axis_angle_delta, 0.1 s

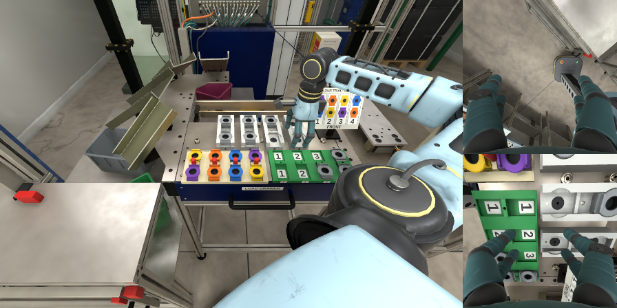R 317 -521 79, -1 1 -100, 74 -67 -1, 72, tips 19 -44 131, 19 44 131, -19 44 131, -19 -43 131. L 328 464 448, 0 0 -100, 0 -100 0, 112, tips 19 66 131, 19 -66 131, -19 -66 131, -19 66 131. Base. Head -42 48. Camera 110 -53 504, 50 -45 -75, -67 -74 0

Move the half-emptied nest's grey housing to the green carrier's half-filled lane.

right position: 6.7 -1.1 0.0; rotation: -0.61 -0.79 0.04 0.7; thumb: 0.0 0.0 0.0; index: 0.0 0.0 0.0; middle: 0.0 0.0 0.0; ring: 0.0 0.0 0.0
left position: 0.0 0.0 0.0
base: 0.0 0.0 0.0
head: 0.1 -0.1
